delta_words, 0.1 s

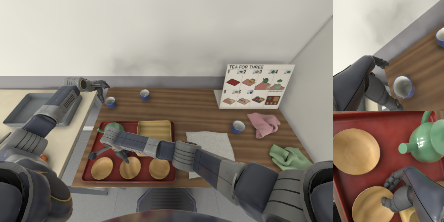R -216 705 179, 34 83 -44, -51 56 65, 21, tips 15 29 124, 23 65 125, 7 64 125, -10 40 65, -22 39 57. L -391 589 555, 0 100 8, -1 8 -100, 96, tips 15 12 123, 24 -105 125, 6 -106 125, -10 -40 66, -21 -39 60. Base. Head 0 54. Camera 732, 0 82 58, 100 0 0

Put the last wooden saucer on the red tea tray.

R left 3 away 5 open 1t500499500i500500500m500502500r500500500l501500502 Lt500499500i500499500m500501500r500500499l500500500 B500500500
